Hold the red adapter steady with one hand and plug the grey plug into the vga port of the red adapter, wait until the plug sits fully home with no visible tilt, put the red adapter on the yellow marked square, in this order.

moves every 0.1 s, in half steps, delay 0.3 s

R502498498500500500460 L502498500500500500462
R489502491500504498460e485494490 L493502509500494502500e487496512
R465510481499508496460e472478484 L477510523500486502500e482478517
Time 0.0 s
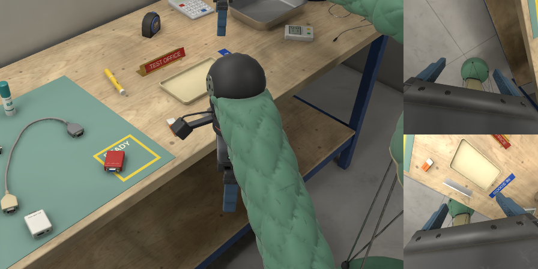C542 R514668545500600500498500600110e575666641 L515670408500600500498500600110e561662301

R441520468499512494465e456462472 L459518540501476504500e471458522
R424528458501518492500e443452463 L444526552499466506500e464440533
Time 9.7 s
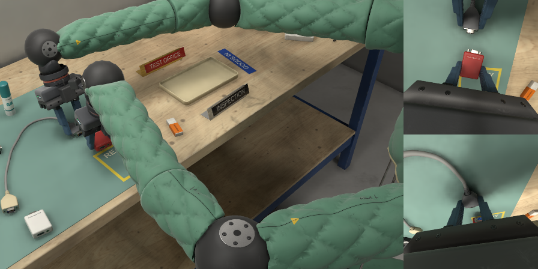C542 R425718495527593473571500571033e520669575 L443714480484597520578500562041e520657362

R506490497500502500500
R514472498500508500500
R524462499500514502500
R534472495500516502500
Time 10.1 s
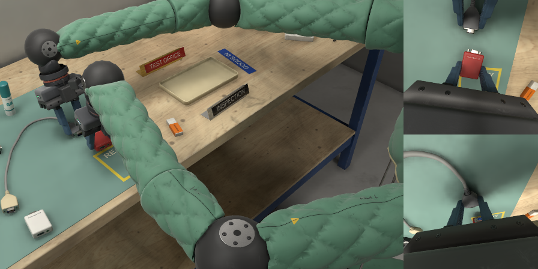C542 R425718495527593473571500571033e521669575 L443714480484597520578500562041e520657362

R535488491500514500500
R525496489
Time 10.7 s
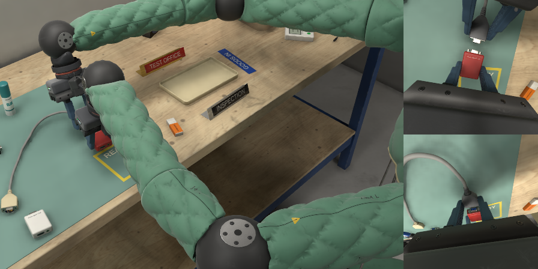C542 R432713493523593470578501562033e524668583 L443714480484597520578500562041e520657362

hold
hold
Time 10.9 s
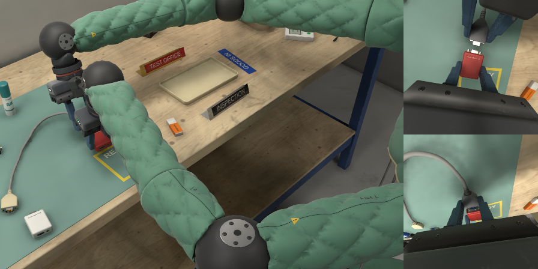C542 R433713493523593470579500562033e524668583 L443714480484597520578500562041e520657362

hold
hold
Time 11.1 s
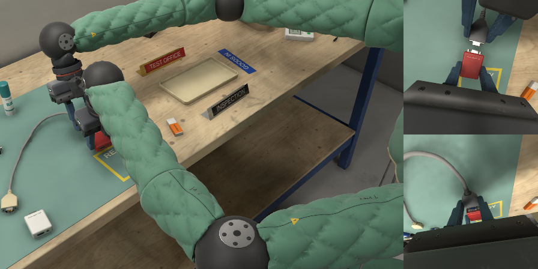C542 R433713493523593470579500562033e524668583 L443714480484597520578500562041e520657362

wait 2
R505496495500502500500
R507498495500504498500
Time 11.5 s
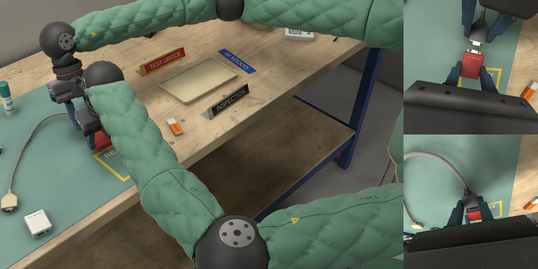C542 R433713493523593470578500562033e524668583 L443714480484597520578500562041e520657362

R509498493
R507496491
R507496491
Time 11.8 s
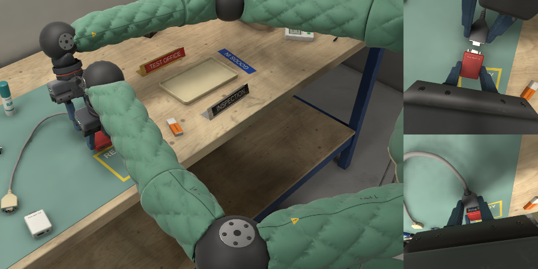C542 R433713493523593470579500561033e524669583 L443714480484597520578500562041e520657362

R507496493
R507496493 L502496500
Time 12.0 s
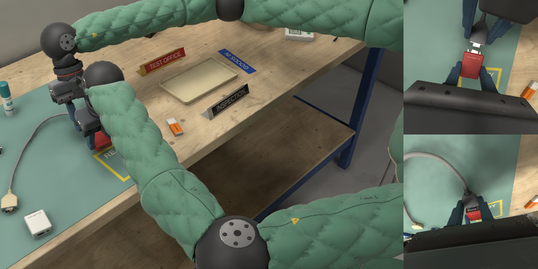C542 R434713492523592470580500561033e524669583 L443714480484597520578500562041e520657362

R507496493 L500496502
R509496491 L498496502
